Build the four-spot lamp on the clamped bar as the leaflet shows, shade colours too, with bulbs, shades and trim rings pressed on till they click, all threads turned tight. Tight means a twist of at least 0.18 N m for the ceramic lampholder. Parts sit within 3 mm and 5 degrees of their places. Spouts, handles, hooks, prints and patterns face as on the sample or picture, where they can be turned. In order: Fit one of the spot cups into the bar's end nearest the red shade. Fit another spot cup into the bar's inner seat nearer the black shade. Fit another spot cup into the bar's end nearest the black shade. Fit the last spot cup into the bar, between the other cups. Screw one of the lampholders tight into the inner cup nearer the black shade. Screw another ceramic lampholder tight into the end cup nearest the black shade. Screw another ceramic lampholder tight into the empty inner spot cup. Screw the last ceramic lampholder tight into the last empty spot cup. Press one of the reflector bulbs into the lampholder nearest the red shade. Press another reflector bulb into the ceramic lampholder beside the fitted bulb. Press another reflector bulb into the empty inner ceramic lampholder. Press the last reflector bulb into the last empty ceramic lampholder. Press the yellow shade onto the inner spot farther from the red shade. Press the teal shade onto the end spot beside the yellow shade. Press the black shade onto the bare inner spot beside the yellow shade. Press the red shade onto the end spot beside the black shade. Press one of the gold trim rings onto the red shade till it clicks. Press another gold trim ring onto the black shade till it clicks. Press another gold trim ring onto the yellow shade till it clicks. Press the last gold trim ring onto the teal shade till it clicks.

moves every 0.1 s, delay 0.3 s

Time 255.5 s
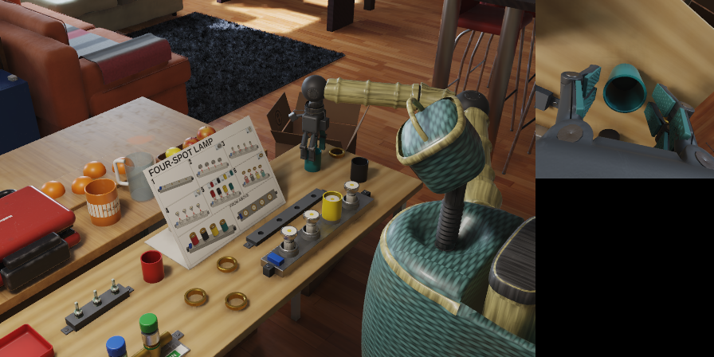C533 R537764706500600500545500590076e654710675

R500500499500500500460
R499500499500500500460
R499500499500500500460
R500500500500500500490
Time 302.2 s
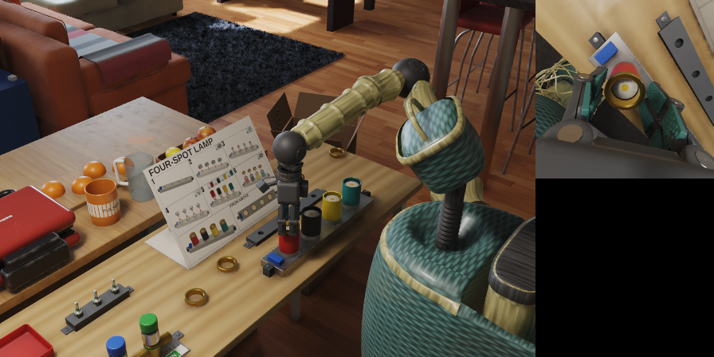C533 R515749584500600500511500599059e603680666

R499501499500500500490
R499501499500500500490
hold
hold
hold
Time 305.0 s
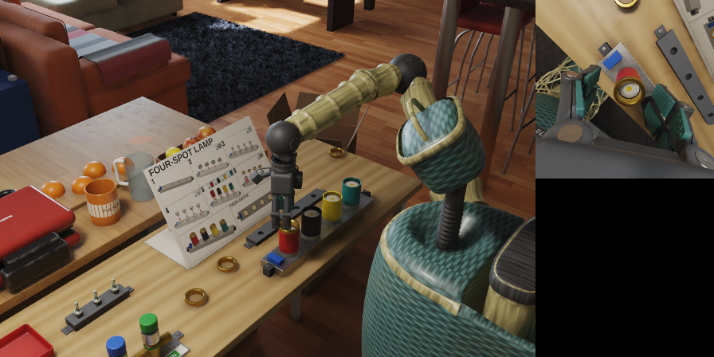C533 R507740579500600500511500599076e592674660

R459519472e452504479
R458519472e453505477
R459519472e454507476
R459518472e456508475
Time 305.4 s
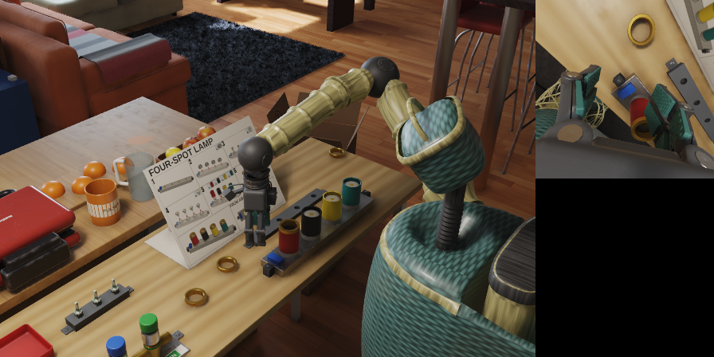C533 R490747567501600500511500599076e570675651

R459518472e458510474
R460519473e461511474
R463519475e465511475
R469517479e471511479
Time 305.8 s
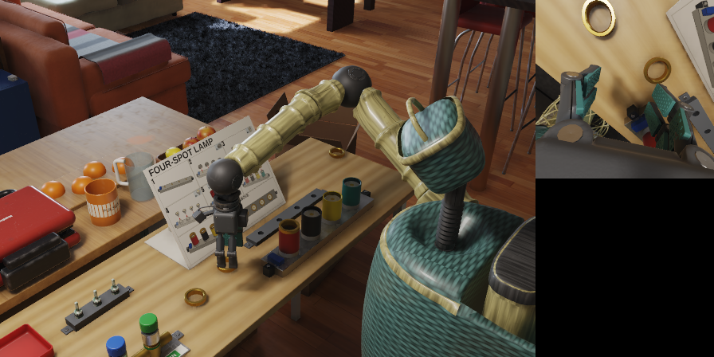C533 R472755555501600500511500599076e551678640

R476515484e477510483
R483513489e485508489
R491510494e492506494
R496506498
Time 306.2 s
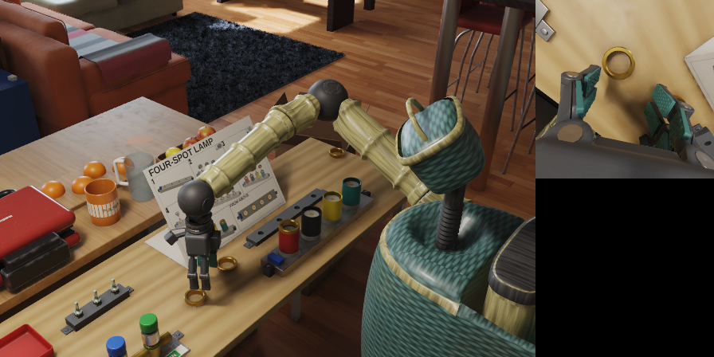C533 R457763545501600500511500599076e537683630

hold
hold
hold
hold
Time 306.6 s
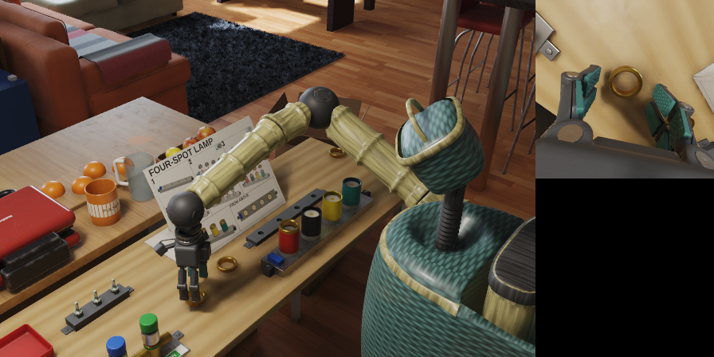C533 R454766543501600500512500599076e535685628

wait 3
R501510501
R501519501
R500520500e495510501
R499515500e496509502
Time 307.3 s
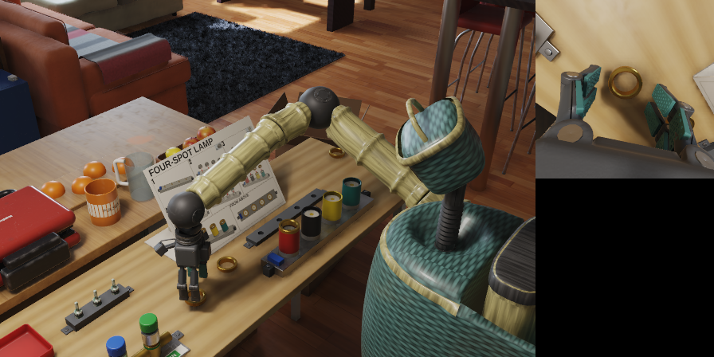C533 R454768543500600500512500599076e535685628

R500508500e498505501
Re500501500
hold
R500500500500499500460
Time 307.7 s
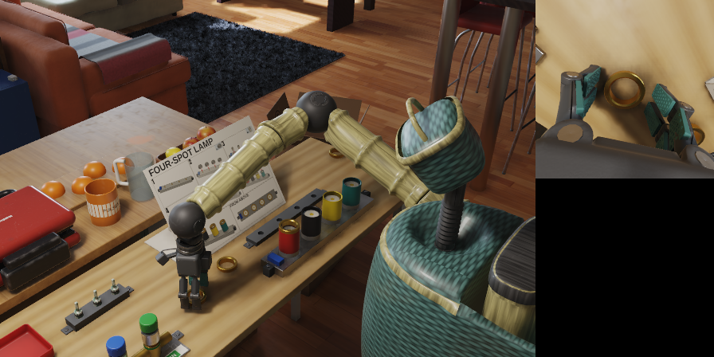C533 R454775543501600500512500599076e533688629

R500500500500499500460
R500500500500500500460
R500500500500501501460
R500500500500500500490
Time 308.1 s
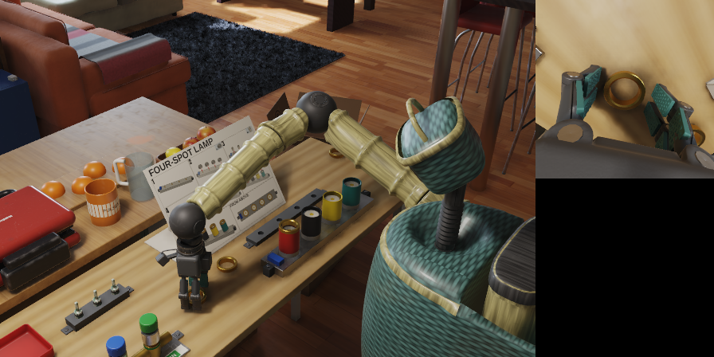C533 R454775543500600500511500599058e533689629

R500500499501500500490
R500500499501500500490
R500500500500500500500
hold
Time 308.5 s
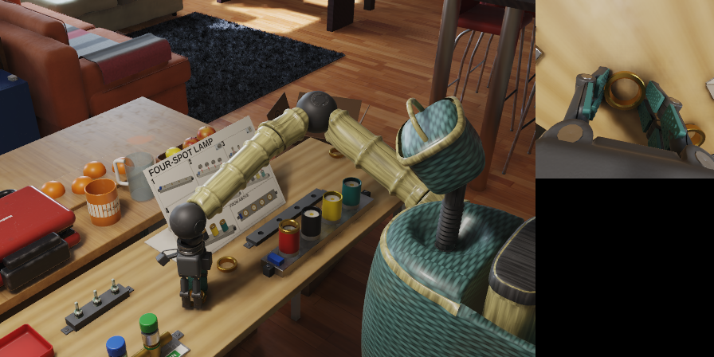C533 R454775543500600500511500599055e533688628

R500500500
hold
hold
hold
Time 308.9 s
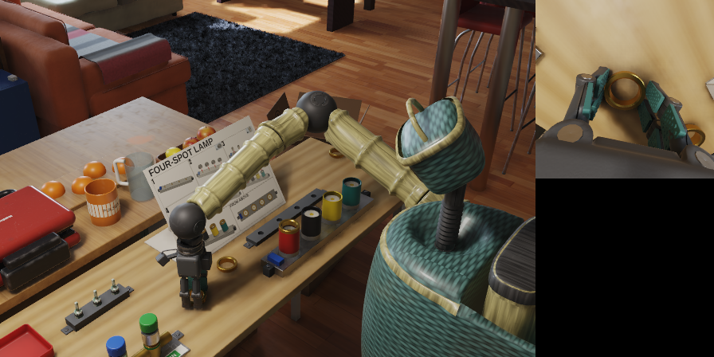C533 R454775543500600500511500599055e533688628

R500488500
R501475500e506490501
R502461501e509485501
R503453503e512480501
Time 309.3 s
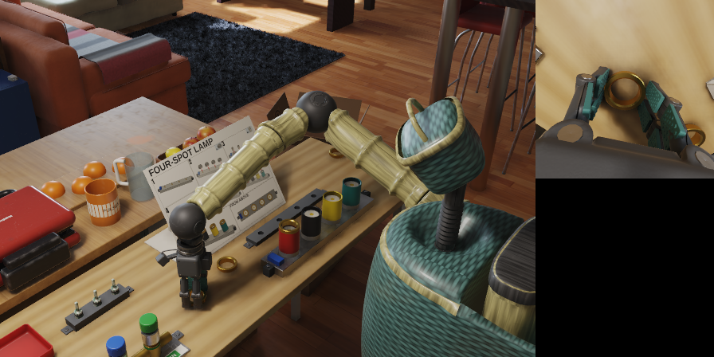C533 R454773543500600500511500599055e534687628

R506448506e517477503
R511448509e520477505
R518455515e525480511
R524465522e530485518
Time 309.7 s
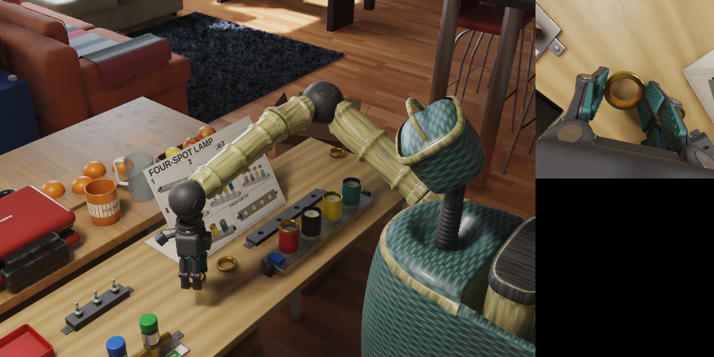C533 R455754544500600500511500599055e539679629

R531481529e535492525
R537493534e540498531
R540500536e542502533
R541501537e544503532
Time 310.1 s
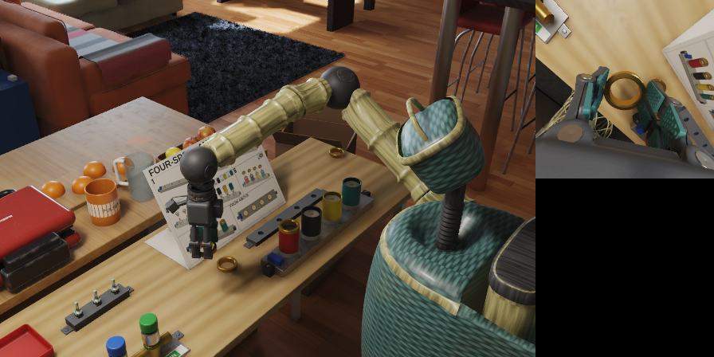C533 R465738554499600500511500599055e552672637

R542501537e546505531
R542502537e548507529
R542502538e549508527
R541501538e551509525
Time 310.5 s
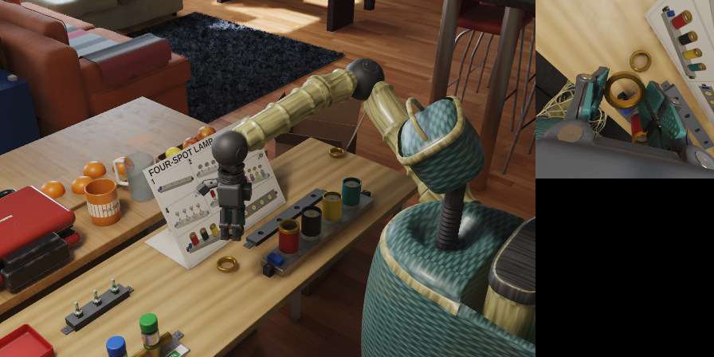C533 R483738570499600500511500599055e572673651

R541501537e552510523
R541501537e553512521
R540501536e552513518
R537503533e549515515
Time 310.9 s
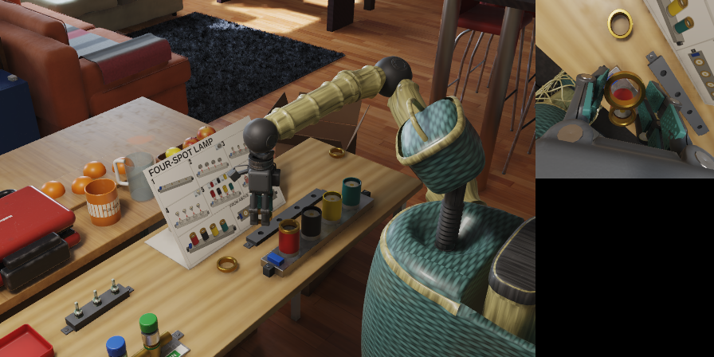C533 R501739586499600500511500599055e594677662

R531505528e541514511
R523506522e531512508
R514506513
R507506506
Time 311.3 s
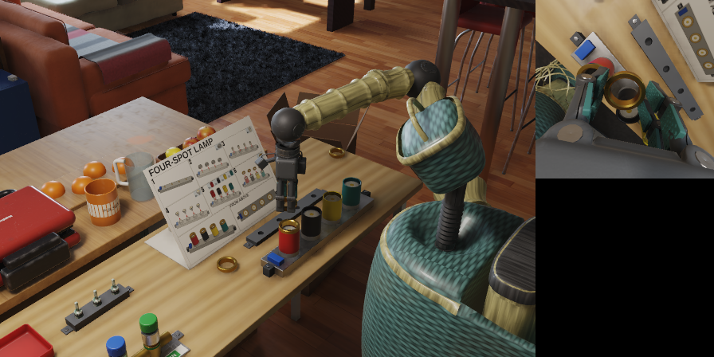C533 R517740601499600500511500599055e616684669

R503504502
R501502501
hold
hold
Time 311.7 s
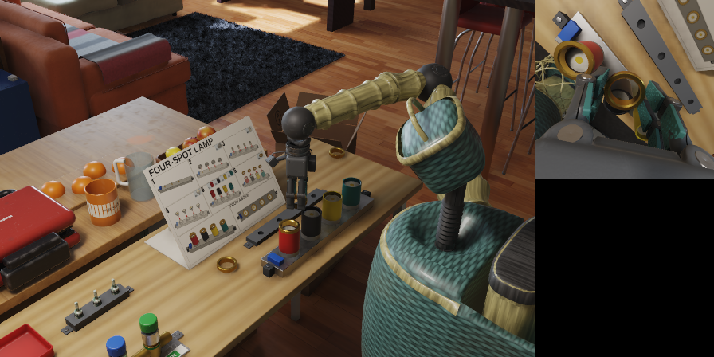C533 R521742605500600500511500599055e621686671

R499499499
hold
R499499498
hold
hold
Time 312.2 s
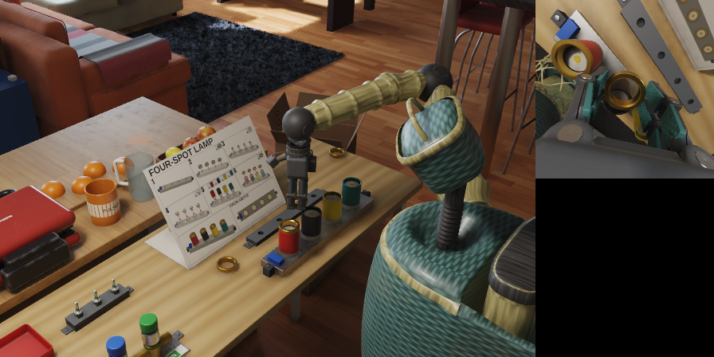C533 R521742605500600500511500599055e621686671

hold
R509501498
R518503497
R522505497
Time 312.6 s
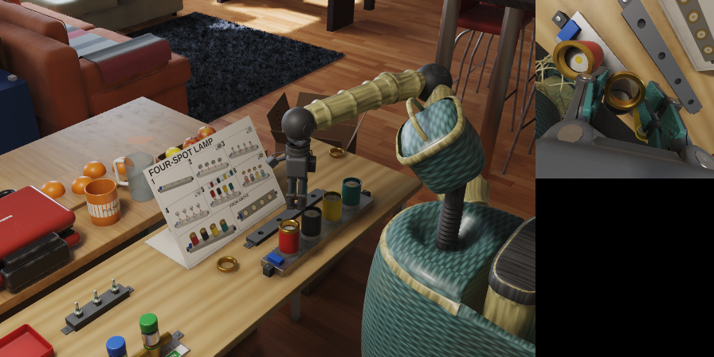C533 R521742604500600500511500599055e621686671

R521507498e517509503
R514508498
R507509499
R502510499
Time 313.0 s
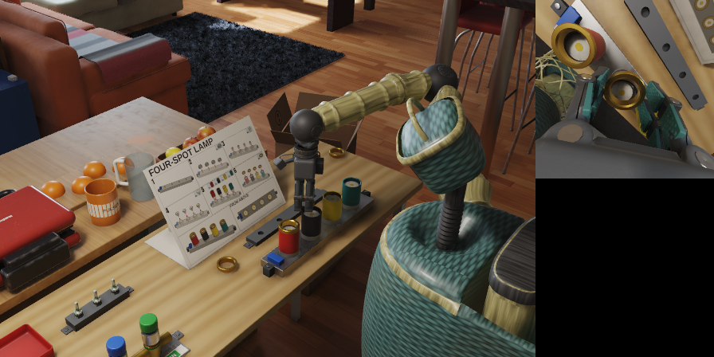C533 R528744604500600501511499599055e628688672

R500510499
R500507500
hold
hold
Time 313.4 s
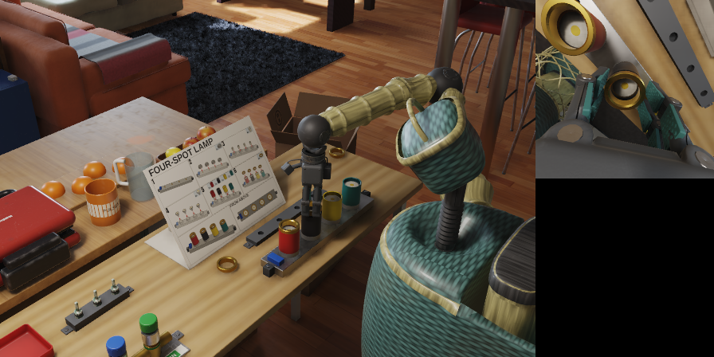C533 R531748603500600500511500599055e629690672

R499501499500500500511
hold
R500501500
hold
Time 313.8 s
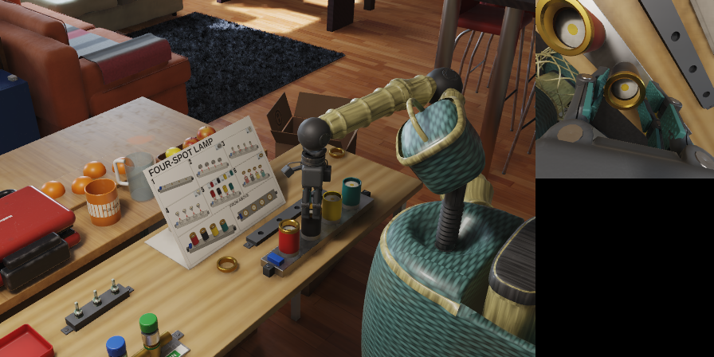C533 R531749603500600500511500599055e629690672

R500498500
R499492500
R500487499
R500490499
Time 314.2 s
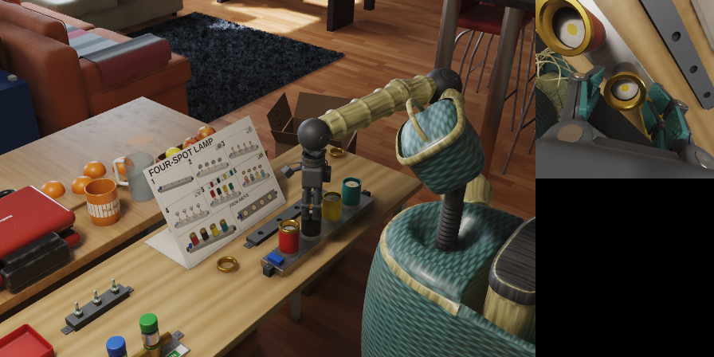C533 R531749603500600500511500599066e629690672

hold
hold
R500500500500500500476
hold
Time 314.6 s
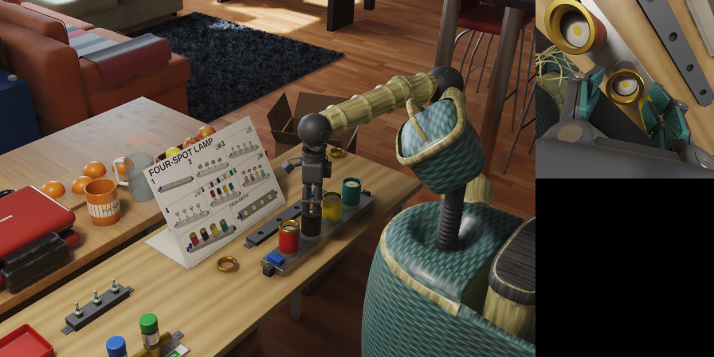C533 R531745603500600500511500599066e630688672

hold
hold
R500501499
R500504499e498505502
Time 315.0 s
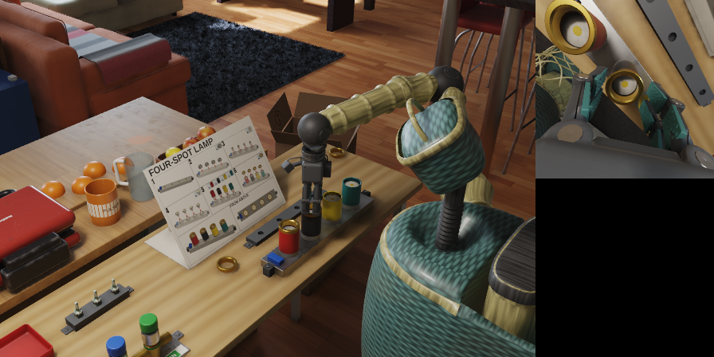C533 R531745603500600500511500599042e630688672

R500508500
R500511500
R500515500
R500517500
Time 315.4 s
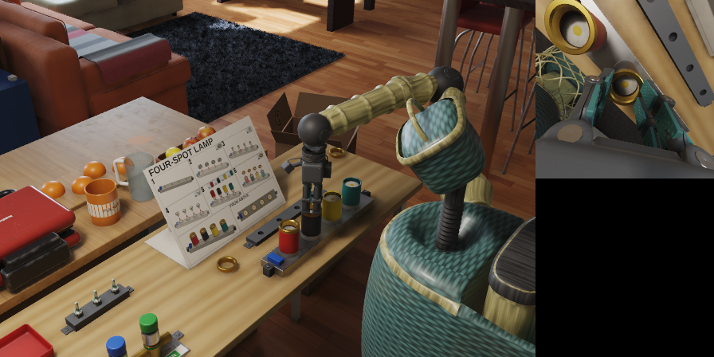C533 R531746603500600500511500599043e630689672

R500518500
R500519500
hold
hold
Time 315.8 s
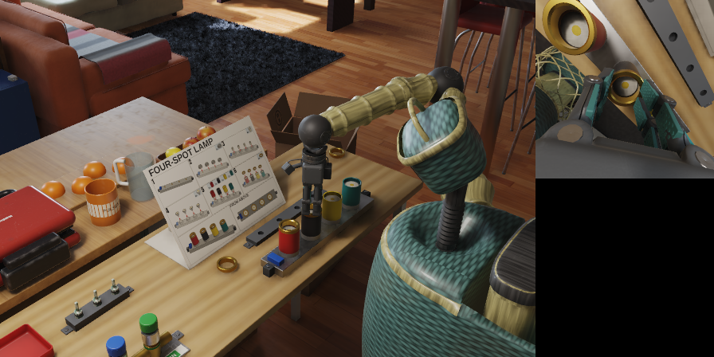C533 R531747603499600501511499599044e629689672

R500513501498500499497
R500507501
R500502500499500500500
R500497500500500500525e500501501
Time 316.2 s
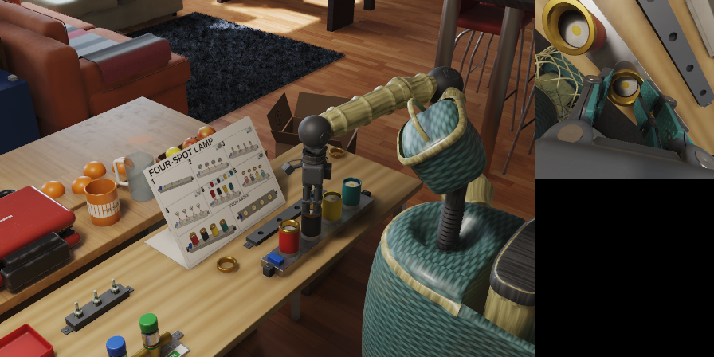C533 R531747603500600501511499599044e629689672

R500496500
hold
hold
R499500499
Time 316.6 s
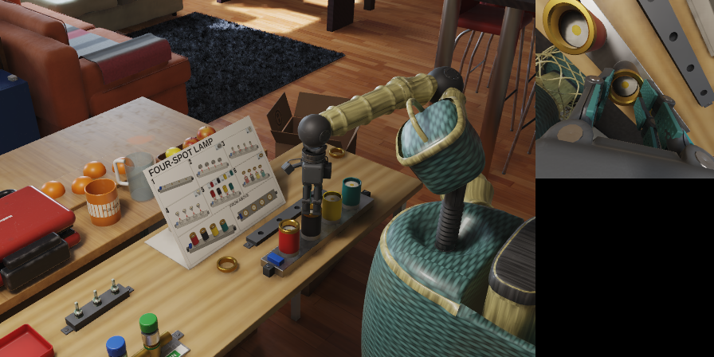C533 R531746603500600500511500599056e630689672

R499506499
R500512500
R500509500
R500503500
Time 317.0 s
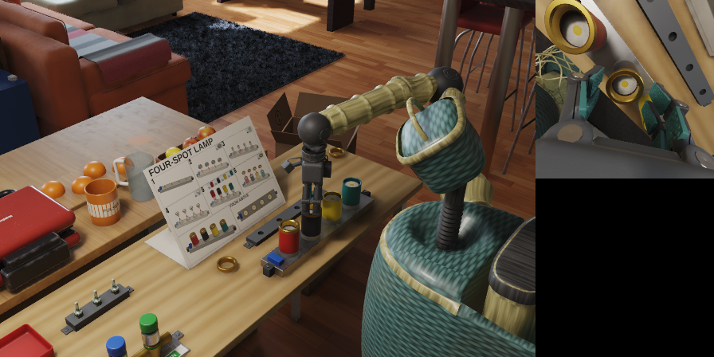C533 R531746603500600500511500599068e629689672

hold
R500500499500500500491
hold
hold
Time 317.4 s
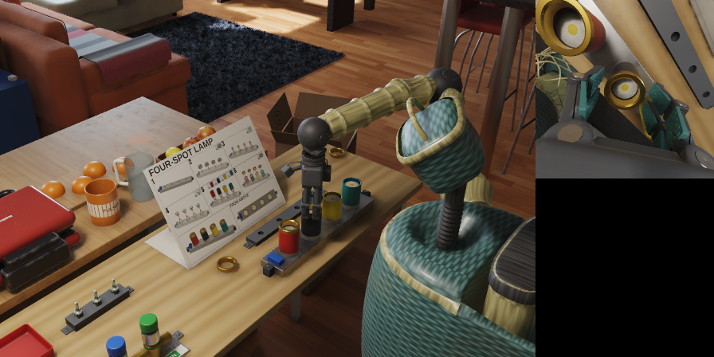C533 R531749603500600500511500599068e629690673

hold
R500500500500500500460
R500500500500500500460
R500500499500500500490
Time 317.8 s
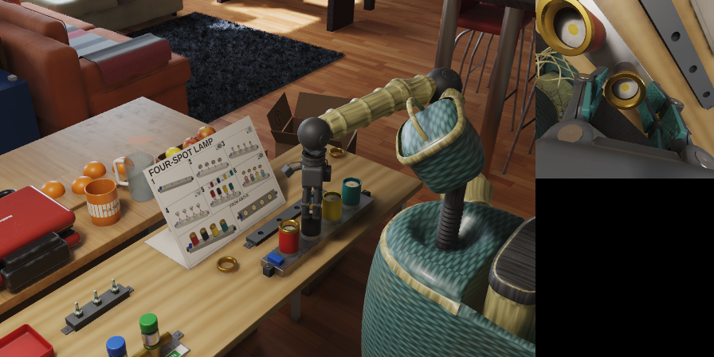C533 R531749603500600500511500599059e629690673

R500500499500500500490
R500500499500500500490
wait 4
R500499499
hold
R499498499
hold
hold
R500500499
R500501499
hold
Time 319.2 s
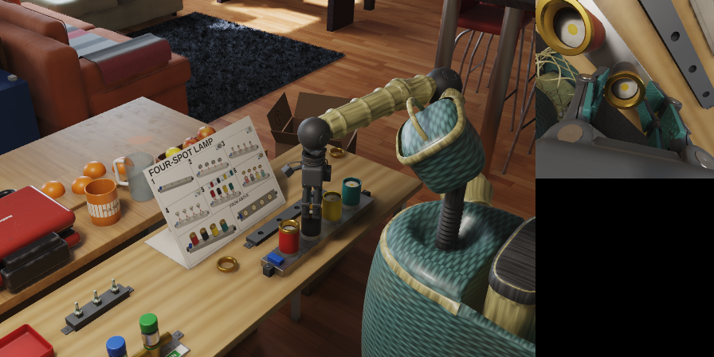C533 R531749603500600500511500599055e629690673

hold
R499501499500500500516
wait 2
R500500500
R500494500
R499484500
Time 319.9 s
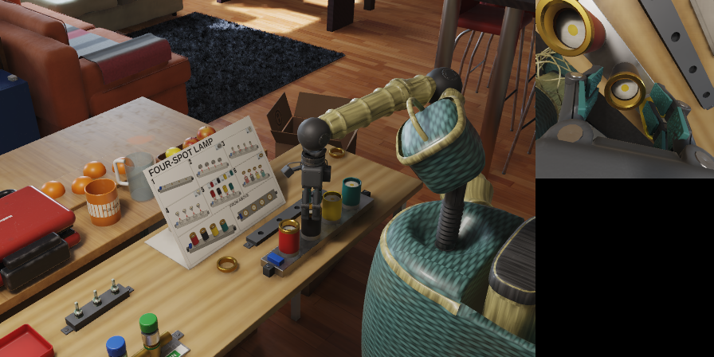C533 R531749603500600500511500599071e629690673

R494478497500500500505e495492497
R486477492e484489495
R474484487e470486494
R464495483e458486492
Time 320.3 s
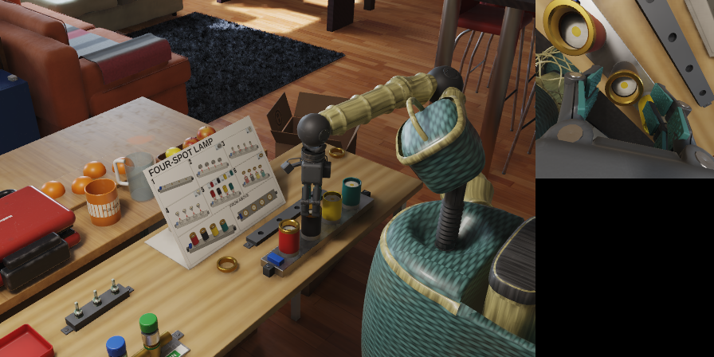C533 R530743603500600500511500599073e629687672

R457504480e450488491
R455510479e448492490
R455512478e449494489
R455512478e449497487
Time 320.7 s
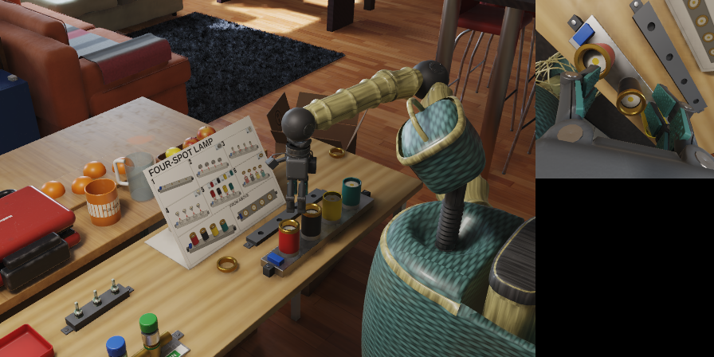C533 R516740596501600500511500599076e612682668

R455512478e450498485
R455512478e452500484
R456514479e454502483
R457517479e455505483
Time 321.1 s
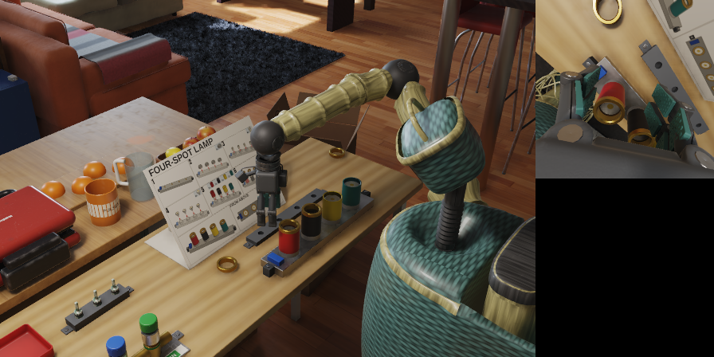C533 R496745587501600500511500599076e589680662

R462523481e459509485
R470529486e467512489
R480531491e477514494
R490528495e486513498
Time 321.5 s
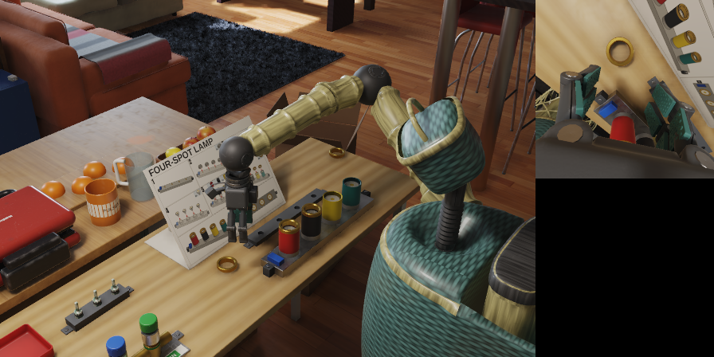C533 R478752577501600500511500599076e569682654

R496522498e493511501
R498514499
R499508500
hold
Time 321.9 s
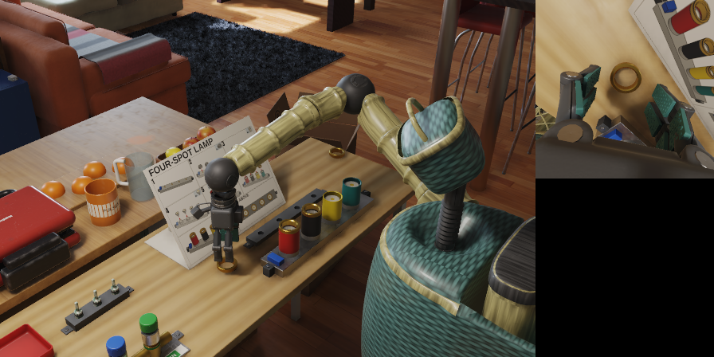C533 R472764575501600500511500599076e562687653

hold
hold
hold
hold
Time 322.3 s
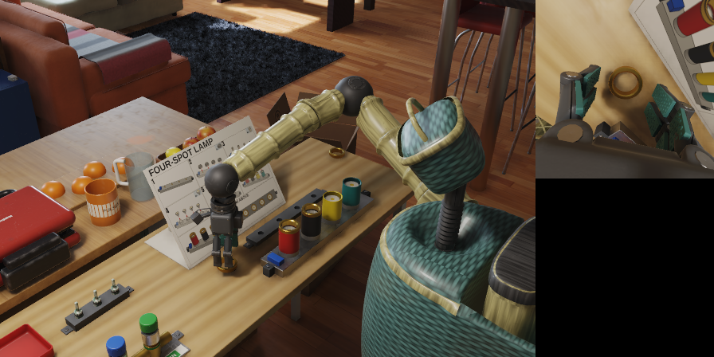C533 R472766575500600500511500599076e561688653

R501501500
hold
R501500500
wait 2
R499510500
R498519501e495511502
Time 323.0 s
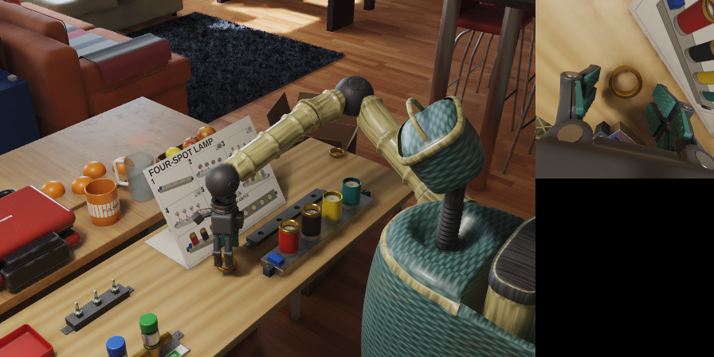C533 R472767575500600500511500599076e562688653

R499520501
R500515500
R501507499
R500502499
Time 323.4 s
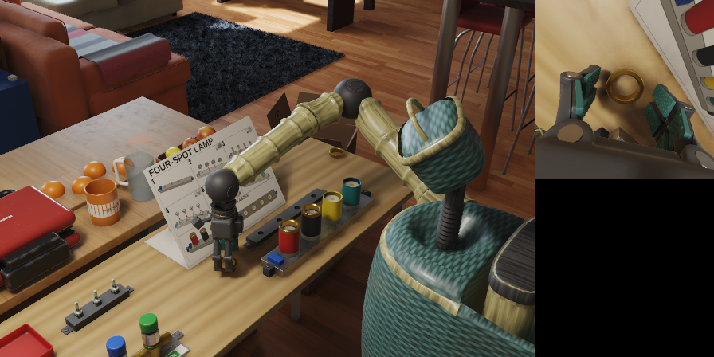C533 R472773575500600500511500599076e560691653

hold
R500500500500500500460
R500500500500500500460
R500500500500500500460
R499500500500500500460
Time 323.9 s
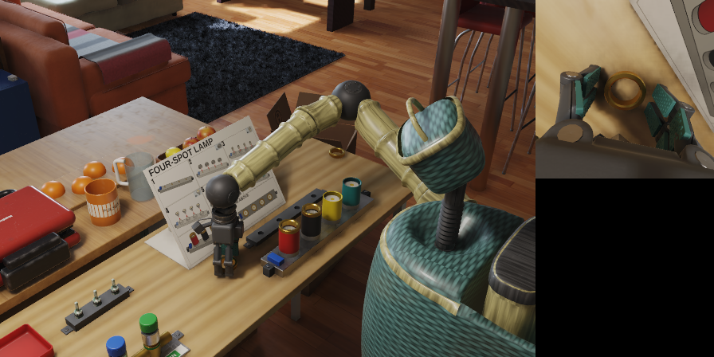C533 R472775575500600500511500599076e560692653

R499500500500500500490
R500500499500500500490
R500500499500500500490
hold
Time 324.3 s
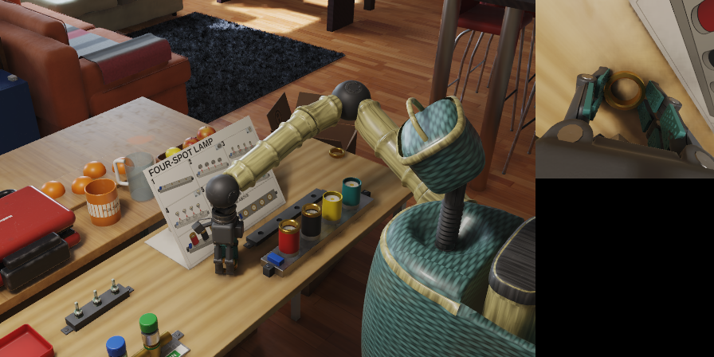C533 R472775575500600500511500599054e560692653

R500500500
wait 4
R500489500
R500477500e505491499
R502464500e508487499
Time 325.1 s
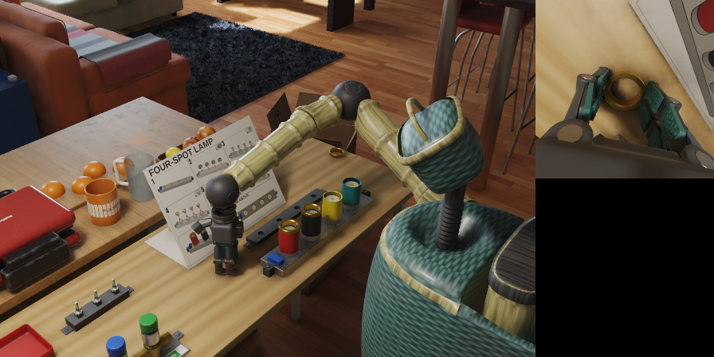C533 R472775575500600500511500599054e560691653

R503457502e511482498
R505452504e515478498
R509451506e518479500
R515454511e523482503
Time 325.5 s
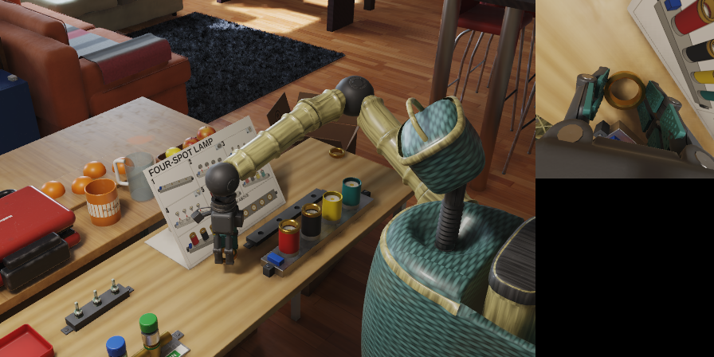C533 R473761576500600500511500599054e563686653

R521462516e529486507
R528475521e535493513
R534488525e540500518
R539497528e544504520
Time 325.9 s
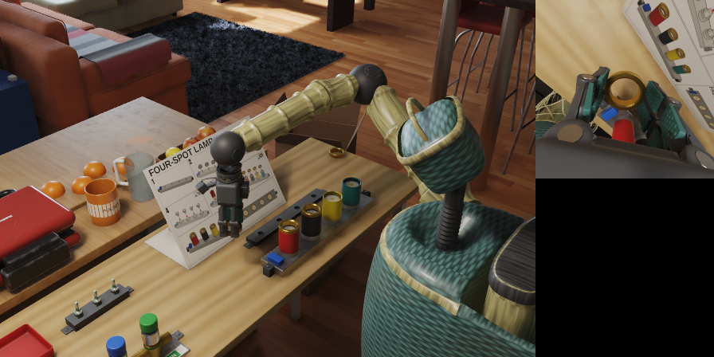C533 R479742580500600500511500599054e574678654

R542500530e548507520
R542500530e549509518
R542501531e550512517
R542501531e551512515
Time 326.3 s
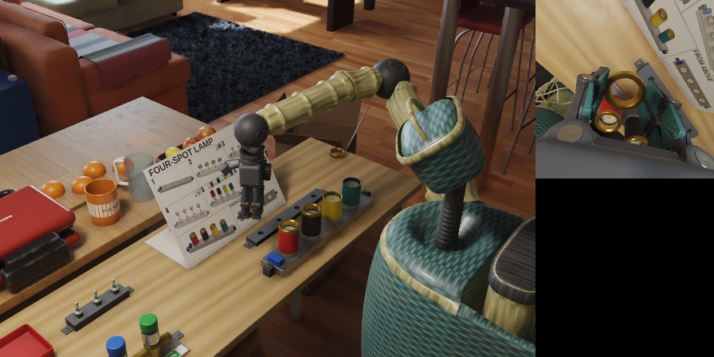C533 R495738592499600500511500599054e593679663

R542501531e552513513
R542501530e552515510
R541501530e551517508
R539501528e549517506
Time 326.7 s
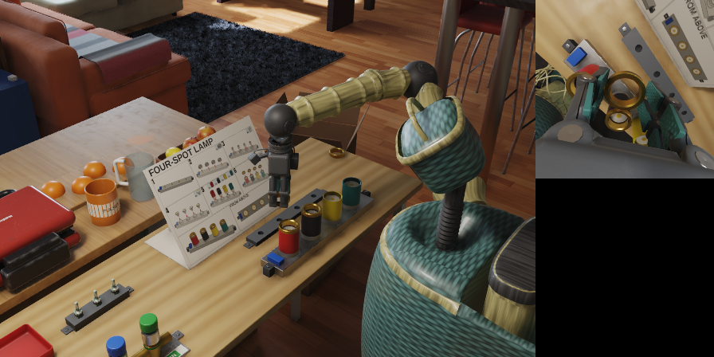C533 R513739606499600500511500599054e615684670

R536502526e544516503
R529504521e536515502
R522505516
R513506510
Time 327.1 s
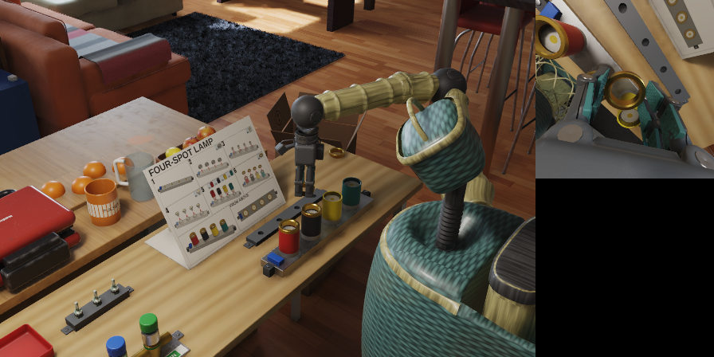C533 R530739619499600500511500599054e637692673

R507506505
hold
hold
hold
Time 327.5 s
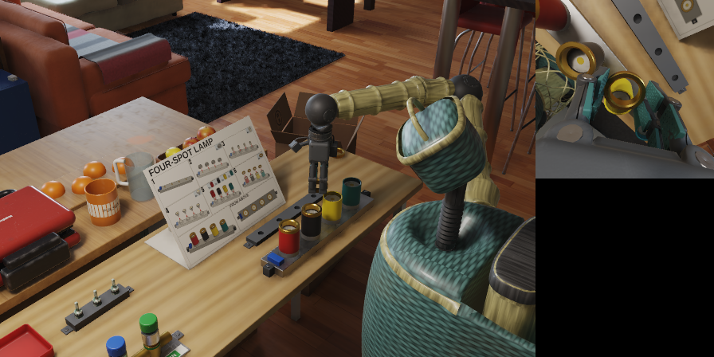C533 R537742624500600500511500599054e646696673

hold
R508502498
R517504497
R522505497
R521506497
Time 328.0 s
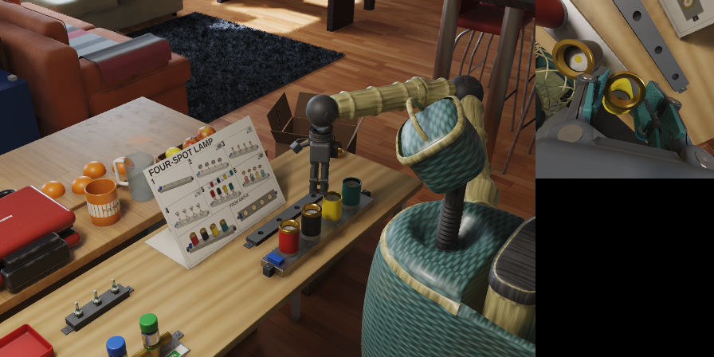C533 R538743624500600500511500599054e647697673

R514508497
R507509498
R502510500e501509502
R500510500e499508502
